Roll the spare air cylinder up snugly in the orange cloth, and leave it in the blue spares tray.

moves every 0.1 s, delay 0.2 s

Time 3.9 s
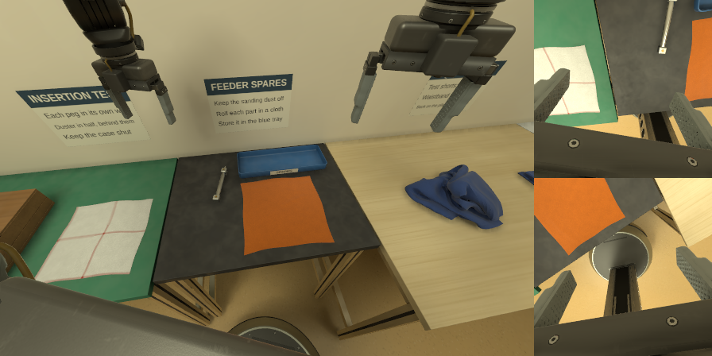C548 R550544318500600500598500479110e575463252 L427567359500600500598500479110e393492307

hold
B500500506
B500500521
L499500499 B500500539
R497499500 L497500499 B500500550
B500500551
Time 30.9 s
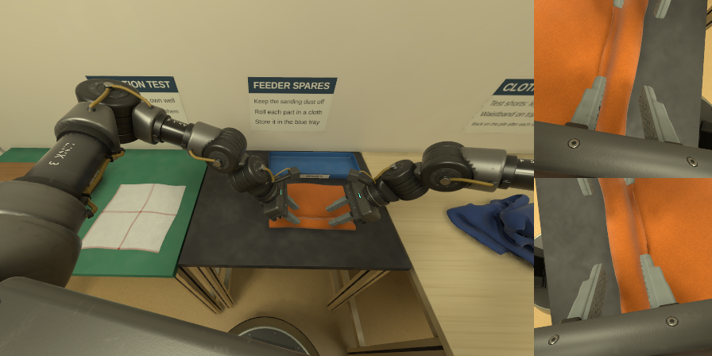C548 R546630328438579503505500600038e632549287 L522630329562579497495500400038e422552342

R485517501e490510511 L515517500e518511501
R488518501500501500500e490510509 L512518499
R494517500 L506516500
R498514499 L502514500
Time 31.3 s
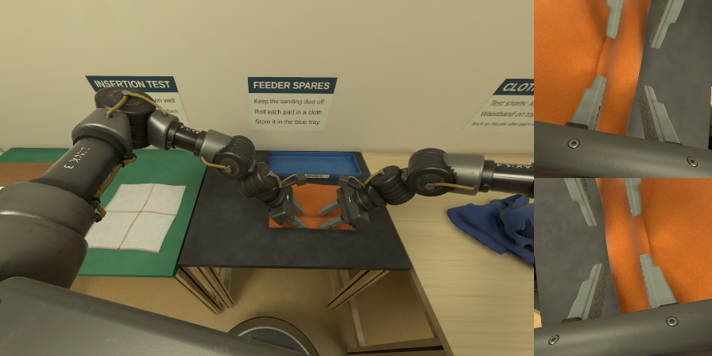C548 R540636328438579503505500600038e628552290 L528636329562579497495500400038e427556342

R500510499 L500510500
R500505500 L500505500
hold
hold
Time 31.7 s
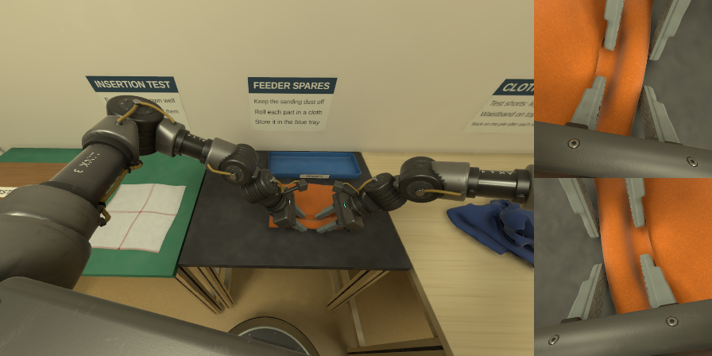C548 R540641328438579503505500600038e627556292 L529641329562579497495500400038e430560342

R500500499500500500490 L500500500500501500475
R500500500500500500490 L500500500
R500500500500500500490 L500500500500500500500
hold
hold
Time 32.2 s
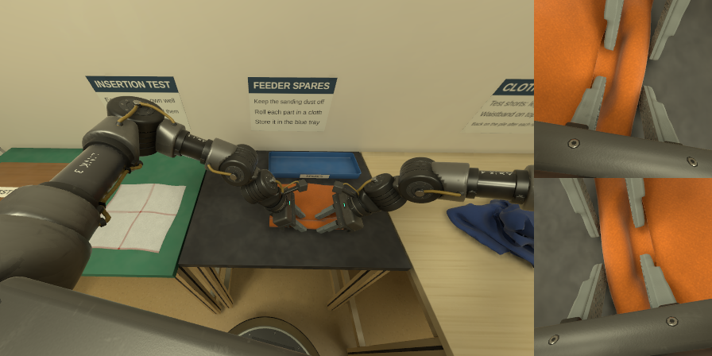C548 R540641328438579503505500600038e627556292 L529641329562579496494500400031e430561342

hold
R500500500500500500490 L500500500500500500495
R500500500500500500490
R500500500500500500490
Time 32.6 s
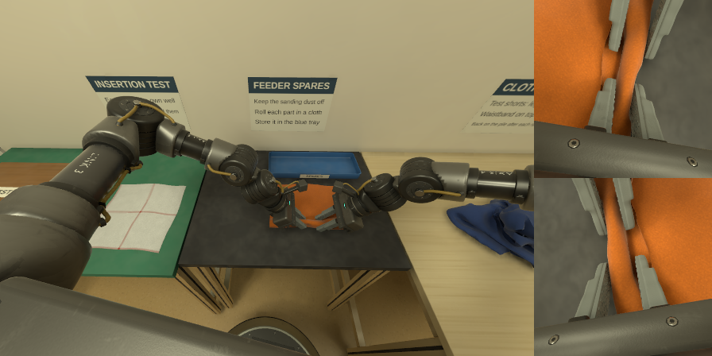C548 R540641328438579503505500600028e627556292 L529641329562579497495500400018e430561342

hold
hold
hold
hold
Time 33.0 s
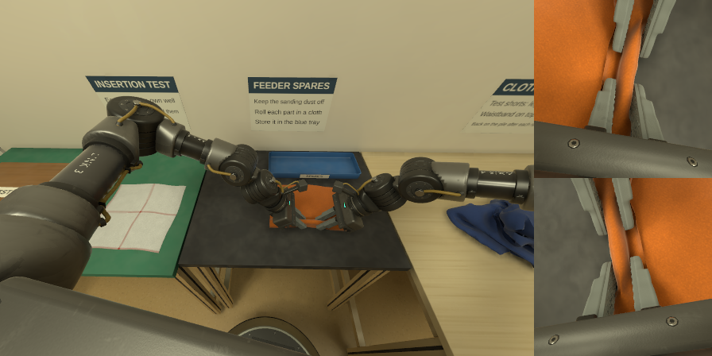C548 R540641328438579503505500600017e627556292 L529641329562579497494500400017e429561342

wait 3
R500496499498500500500 L500496500498500500500
R500492499495500500500 L500492500495500500500
R500489499491499500500 L499490500491500501500
R499490499488499501500 L499490500489500501521
R500494500490500501500
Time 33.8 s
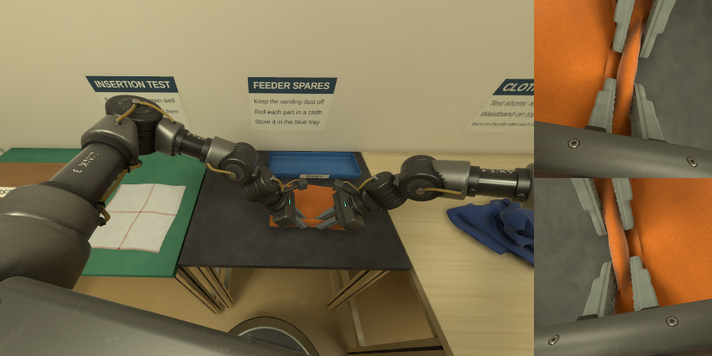C548 R540640328438579501506503600017e626555292 L529640328562578494494497400017e429560342

R500497500493500500500 L500497500500499500500
R500499500490500500500 L501500500516500499500
R500499499484500501500 L501500500531500499500e509496502
R499499499480500501500 L501500501539500498500
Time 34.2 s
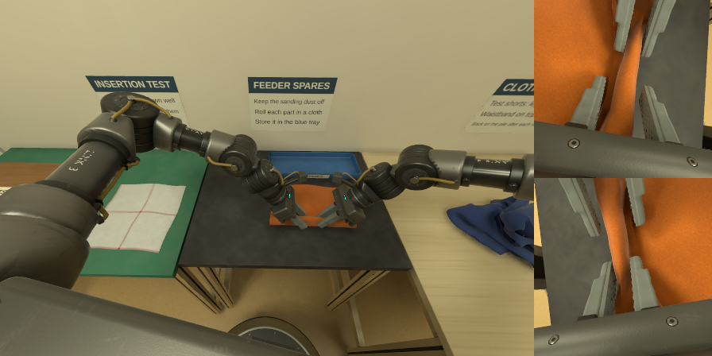C548 R540637328438578490505517598017e624554294 L528637328561578487495488401038e428558342

R500499499479500501500 L501500502540500498500
R500500500483500501500 L500500501532500499500e514519499
R500500500488500501500 L500500500523500499500
R499500499492500501500 L501500500518500498500
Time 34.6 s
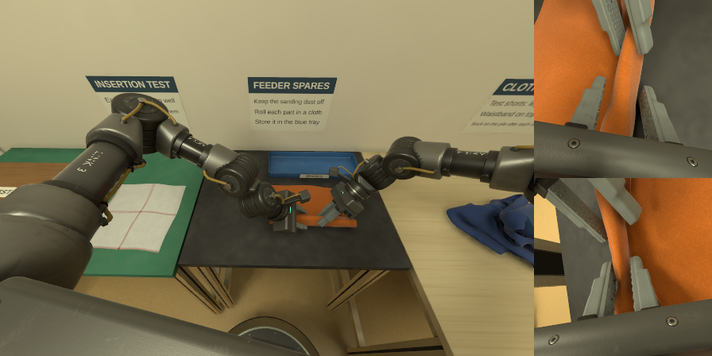C548 R540637328437572471505541591017e617555300 L529637329563573525494536407038e433561343

R500500499492500500500 L501500499517500498500e496528495
R499499500492500500500 L500500501516499499474
R500499500494500500500 L499500501510499500500
R500500499496500501500
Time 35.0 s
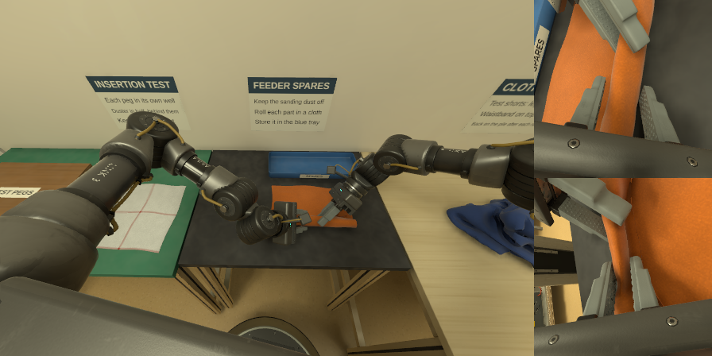C548 R539637327436566461505554584017e612557303 L529637329565562545495562421038e434570341

R500500499497500501500 L500498500500500500500
R501500500498500500500 L501499499499500500500
R500500500498499500500
R500500500498500500521 L500500500498500500500
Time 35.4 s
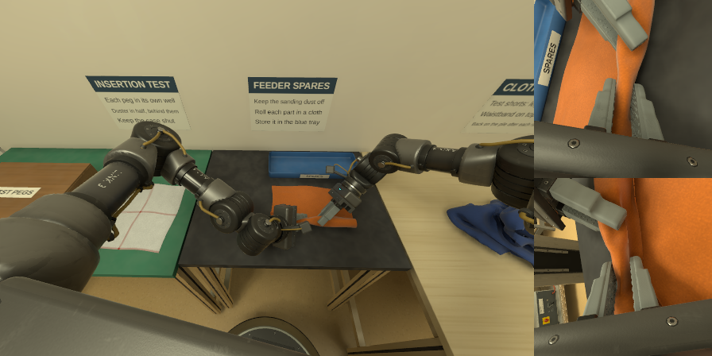C548 R539637327436563456504560580017e609557304 L529637329564558550496568427017e433574340

hold
R500500500502500500500 L501499500496501500500
R500501499511500499500 L501500499488501500500
R500501500521500498500e526489485 L500500499480500500500
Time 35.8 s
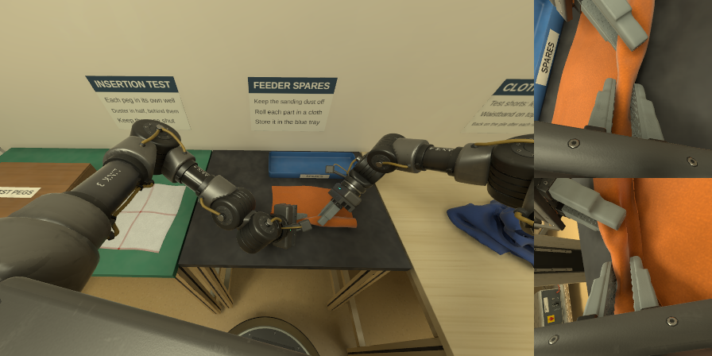C548 R540637327436562455504562578021e608558305 L529637329564559549496567425017e434573340

R500500501526500499500 L499501499475499502500
R500500501531500499500 L499501498470500503500
R500501501540500498500 L499501498462500502500
R500500502548500498500 L499500498455500502500
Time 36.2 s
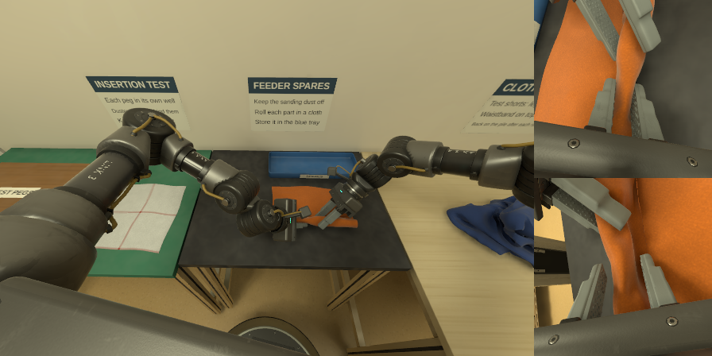C548 R539637328437572471505541591038e616555300 L529638329564569534495547412017e433566342

R499499502550500498500e533514468 L499499497454500502500e491497500
R499499502548500498500 L500498498455500502500
R500499502545500499500 L501498499457500501500
R501500502540501499474e520552464 L500498499462500501500
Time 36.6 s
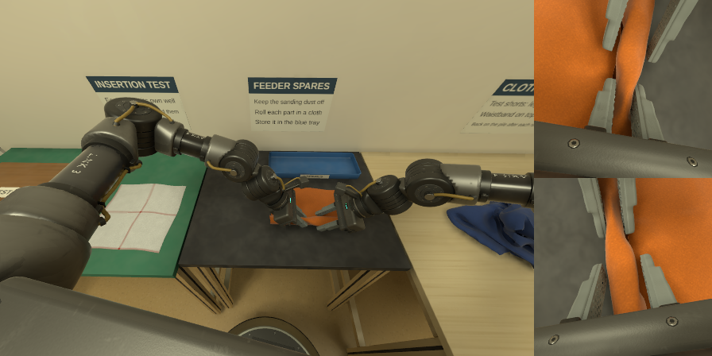C548 R539638328439577519504480598038e631556288 L529638328561579489495490401018e429561342

R502500501525502499500 L500499499476501500500
R501501500510501499500 L500499499488501500500
L500499499496500500500
R499501499499500500500 L500499499498500500500
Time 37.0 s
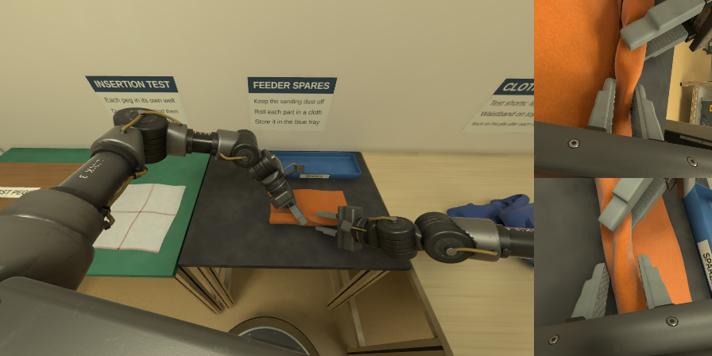C548 R539637329441559556504433574026e638572276 L529637328559565452496443418017e430567341

L500499499498500499500
R500501500499500500500 L501499500498500499521
R500501500498499500500
R499501500495499500500 L500500500503500500500
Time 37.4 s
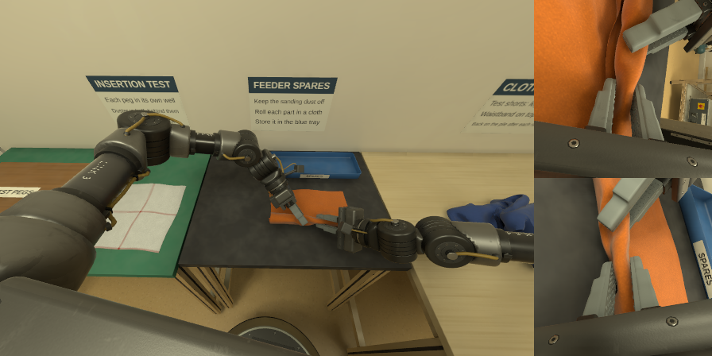C548 R539637329441558557504432574017e639573275 L529637327559562449496439421017e432568341

R498501500481499501500 L500501500519500499500
R498501499465500502500 L500501501535500498500e489480502
R500500498455500501500 L499500502546500498500
R501500497452500501500e471463534 L498500503549500498500
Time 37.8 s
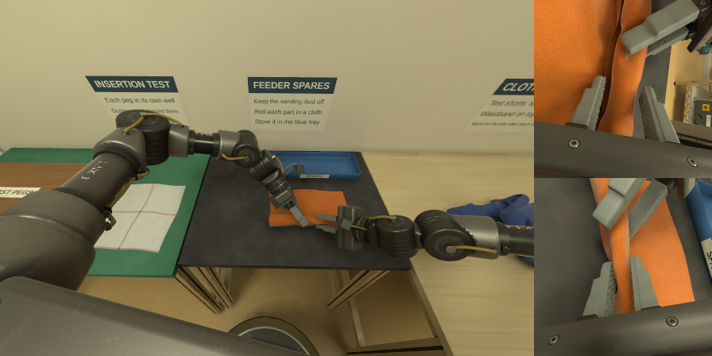C548 R539638329440563549504441581017e637569278 L529638328559566455496446416038e430567342

R502500497451500501500 L500500503550500498500
R502499498453500501500 L501499503548500498500e516505501
R501498498462500501500 L500499502539500498500
R500498499473500501500 L500499501528500499500
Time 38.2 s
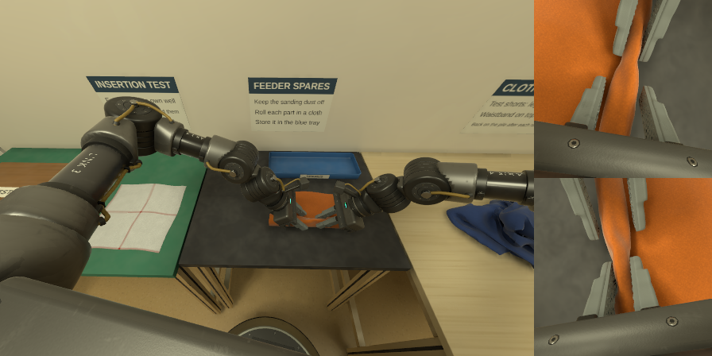C548 R539638328438579502505502600017e627555292 L529638329562578505494511401038e430561342

R499499499481500501500 L500500501520500499500
R499499498483500501500 L501500501518500499500e499523497
R500499498483500501500 L500500500518500498500
R500499500485500501500 L500499501515499499474
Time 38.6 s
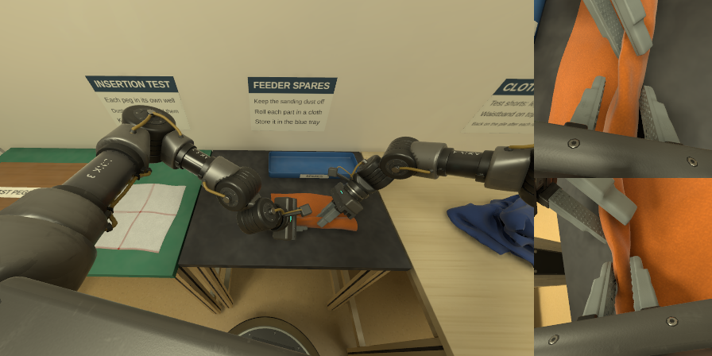C548 R539637327437571469505543590017e616555300 L529637329564567537495552415038e434567342

R499499500491500501500 L498500501
R499500500496500500500
R500500499498500500500
R500500499498500500500 L501499500499500500500
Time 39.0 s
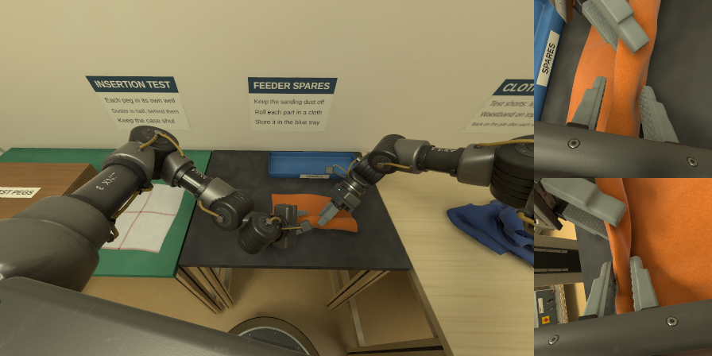C548 R539637327436563456504560580017e609558304 L529637329564558550496567426030e432577339

L500499501
hold
hold
hold
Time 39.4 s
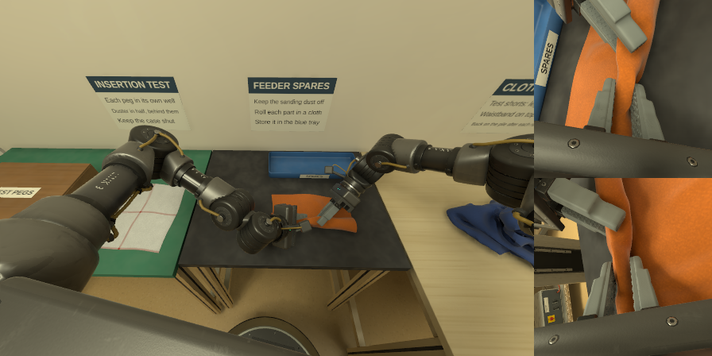C548 R539637327436562455504562578017e607558305 L529638329564559549495567426018e432577340

R500500499
R500500499500500500520
hold
L500499501499499499500
R500501500507500500500 L501500499492500500500e503488504
R500501501517500499500 L501500498483501500500
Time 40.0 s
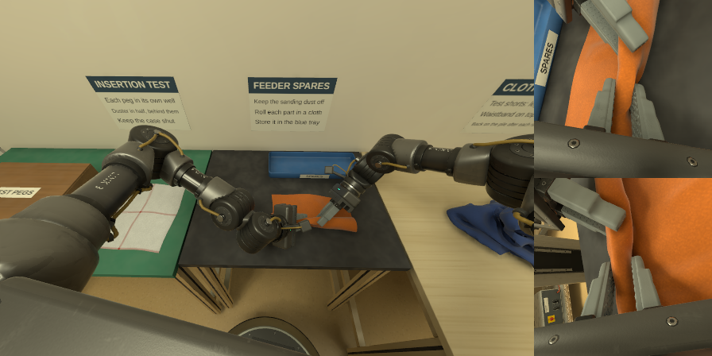C548 R539637327436562455505562578027e608558305 L529637330564559549495567426018e432577340

R501501501524500499500e529489484 L500500499477500501500
R501499501528500499500 L499501499473500502500
R500499501535500498500 L499501498466500503500e494472504
R499500502544500498500 L499501498459500503500
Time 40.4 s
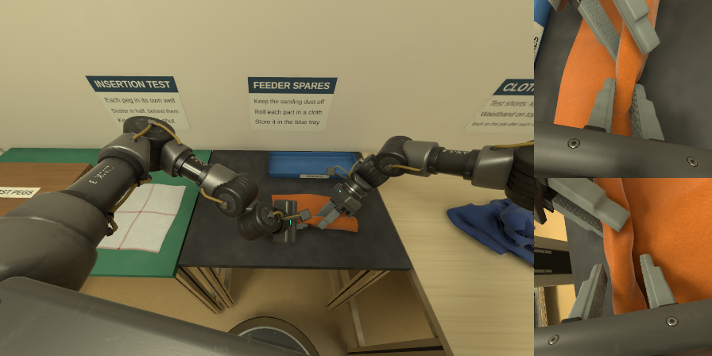C548 R539638327437570468505545589037e615556301 L529637329565567536496551414018e432570341

R500500503549500498500 L499500497455500503500
R501499503549500498500 L500498497453500502500
R500498502547500498500e527535467 L500498497455501501500e501511499
R499498502544500499500 L500498498459501501500
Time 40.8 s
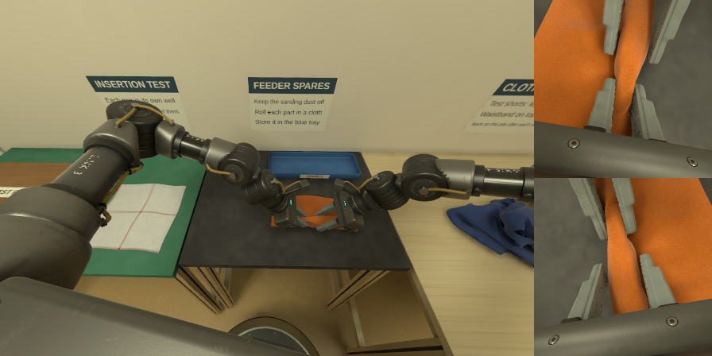C548 R539638328439578512505488599037e629555290 L529638329561579496495499400018e429563342

R501500501533501499475 L500499499469500501500
R503501500517501499500 L500499499482500500500
hold
R499500501500500500500 L500499499498500499500
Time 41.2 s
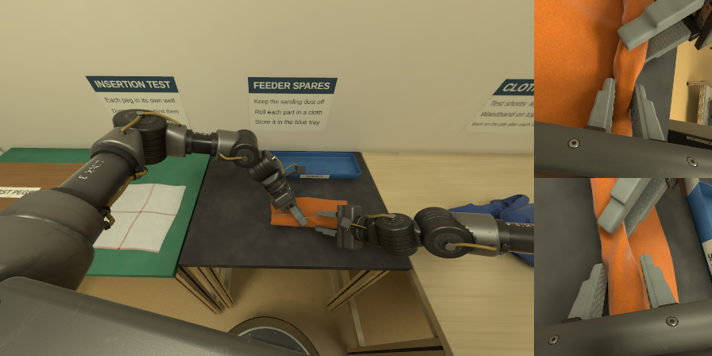C548 R539637329441560554504435576035e638572276 L529638328559566454496445417018e430568341

R500501500498500500500 L500499500498500500500
L501499500497500500500
R500501500498500500500 L501500500498500500520
R500501500498500500500
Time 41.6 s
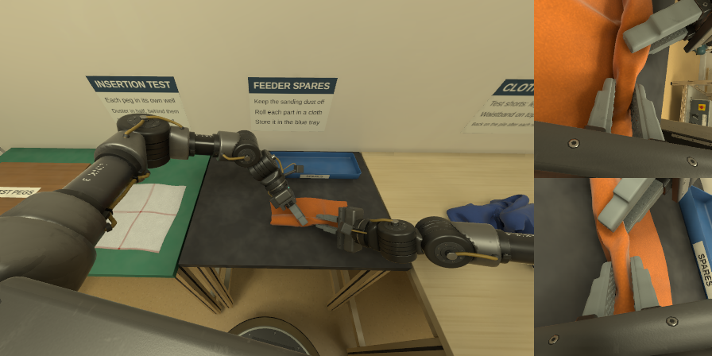C548 R539637329441558556504432574018e639573275 L529637328559562449496439421018e431569341

R498501499489500501500e494481514 L499500500511501499500
R498502499473499502500 L499501500528501498500
R499500499460499502500 L499501501542500498500e487479502
R501500498454500501500 L499500503548500498500
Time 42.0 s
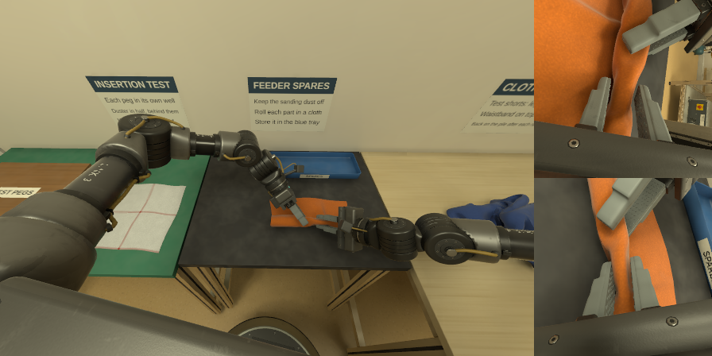C548 R539638329441561552504437578018e638571277 L529637328559564451496442419035e431569341

R501500497453500500500 L500499503550500498500e504488502
R501500497452500501500 L501499503550500497500
R501498498457500501500 L500499502544500497500
R500498499470500501500 L499500502531499499500e511516500
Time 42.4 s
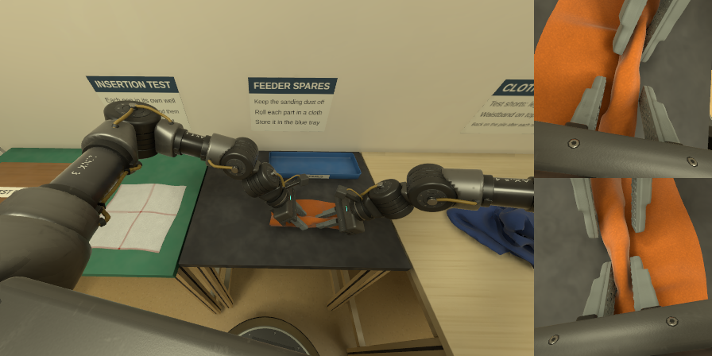C548 R539638328438578509505492600018e629555290 L529638329562579498494502400038e429562342

R499498499480500501500 L499500501521499499500
R499499498485500501500 L501500501517500499500
R500499499485500501500 L501500500516500499500e499522495
R500499500485500501500 L501500500516500499500
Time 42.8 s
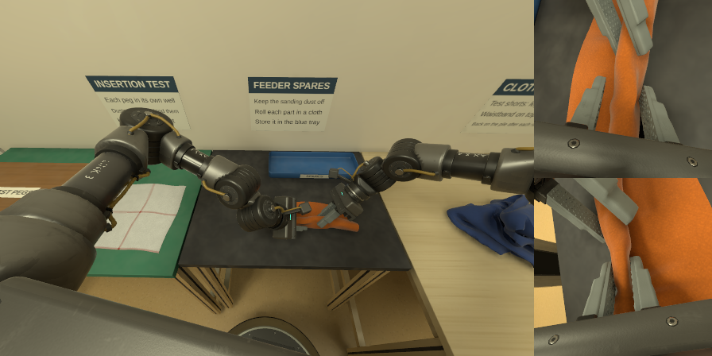C548 R539638327437573474505538593018e618555299 L529637329564569535495549413038e433568341

R499499500486500501500 L500499501514500499474
R499499499491500501500 L498500501509499500500
R500500499495500500500 L499500501503499500500
R500500499497500500500
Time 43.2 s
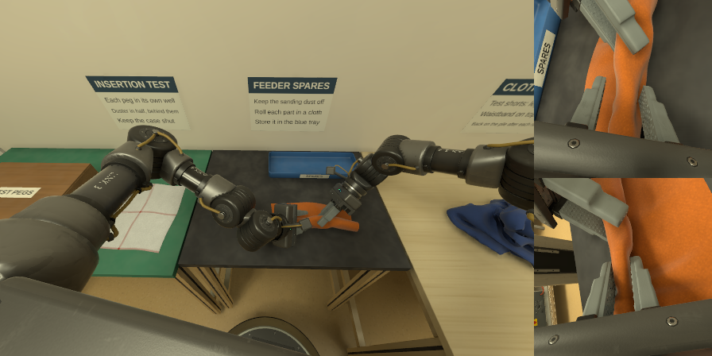C548 R539637327436565459504556583018e611557303 L529637329565559548495566425038e431578339

L502498501499500499500
R500501499498499500500 L501498501498500499500
R499500499498499500520
L501499501498500500500
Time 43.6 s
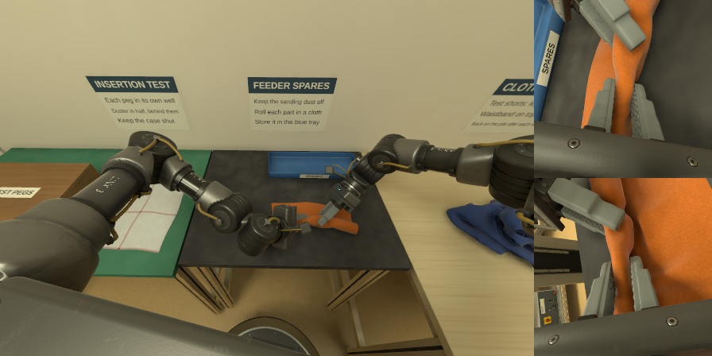C548 R539637327436563456505560580018e608558304 L529638329564558550495568427018e430580339

R500501498502500500500 L502498501496500499500
R500501499511500500500 L502499499488500500500
R501501500520500499500e526490486 L500500499480500501500
R501500501524500499500 L499501499476500502500
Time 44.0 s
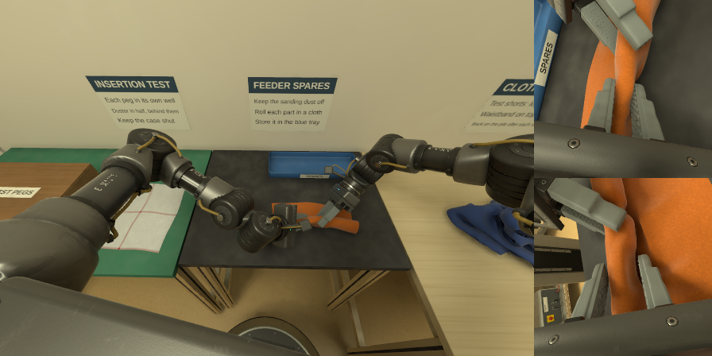C548 R539637327436562455504561579038e608558305 L529637329565560548495565425018e430578339

R500500502528500499500 L499501499473500502500
R500500503537500498500 L499501498464500502500
R500500503545501498500 L499500498456500503500
R500499502549501498500e536510468 L499499498453500503500e492494500
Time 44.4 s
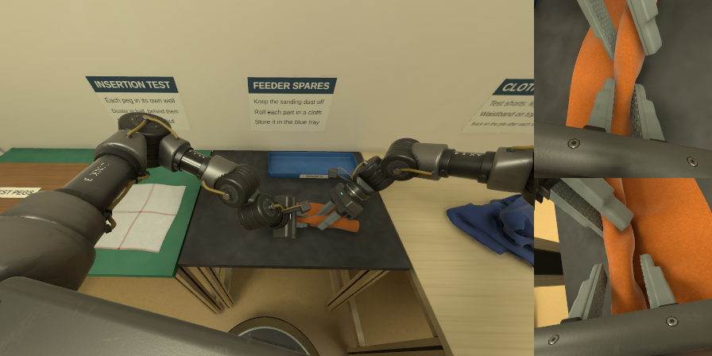C548 R539638327437574477504533594038e619555298 L529638329564572527495539408018e430568341

R500498502550500498500 L500498498453500502500
R500498502547500498500 L500498498456500501500
R500499502542500498475 L500498498459500501500
R502500501528501499500e513539473 L501498499472500501500
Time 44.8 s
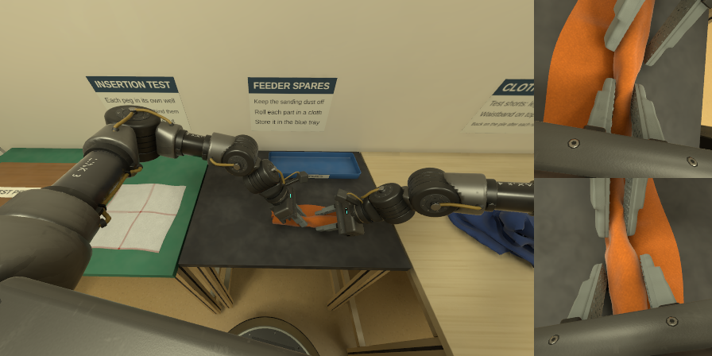C548 R539638329439574529504467594038e633559286 L529638328560577478495477403018e427565342

L500499499486500500500
L500500499496500499500
R499501500499500500500 L499500499498500499500
hold
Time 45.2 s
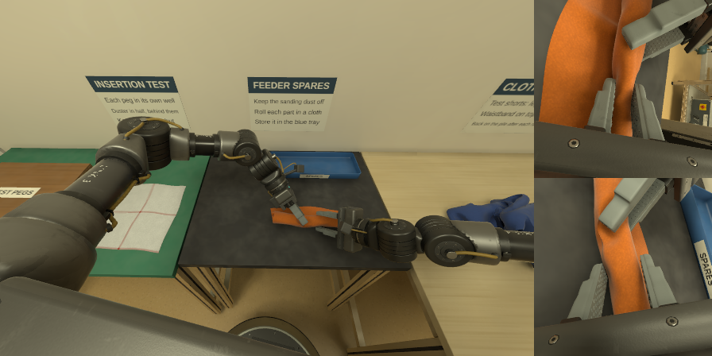C548 R539637329441558556504432574035e638573275 L529637328559563449496439421018e430571341

hold
hold
R500500500500500500494
hold
